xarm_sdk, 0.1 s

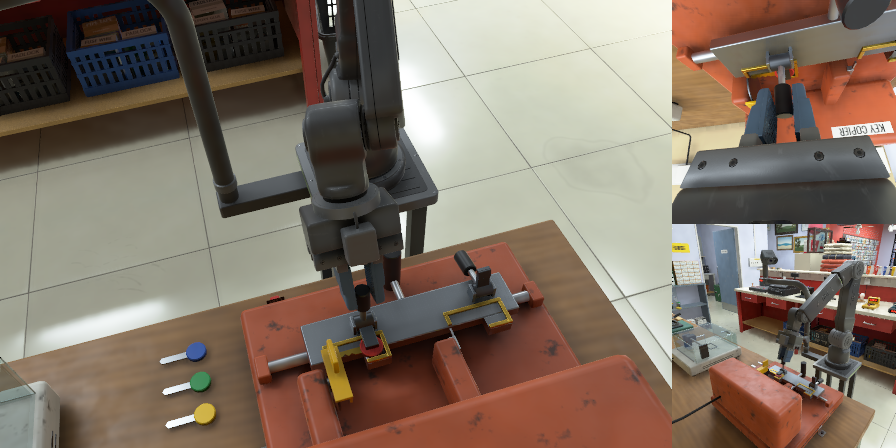R 310 -96 106, 41 0 -91, 0 100 0, 20. Camera 677 -194 659, -64 13 -76, 27 96 -6
arm.set_servo_cartesian([309.9, -96.5, 106.5, -180.0, 23.9, 179.9])
arm.set_gripper_position(181)

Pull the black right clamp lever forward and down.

arm.set_servo_cartesian([309.9, -96.5, 106.6, -180.0, 24.0, 179.9])
arm.set_gripper_position(1)
